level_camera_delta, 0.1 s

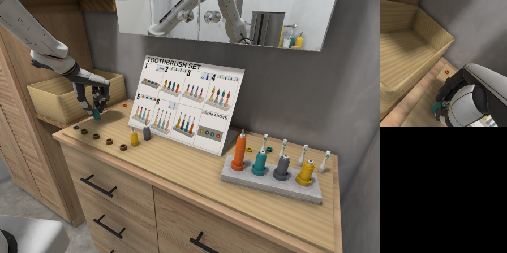R -395 383 818, 1 100 0, 40 0 91, 14, tips 21 47 177, 34 81 178, 9 85 177, -14 57 86, -30 57 77. Camera 455, 1 49 87, 100 -2 0

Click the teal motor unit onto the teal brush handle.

R508469497500500500486t501510497i499494498m500496498r500501497l500501498
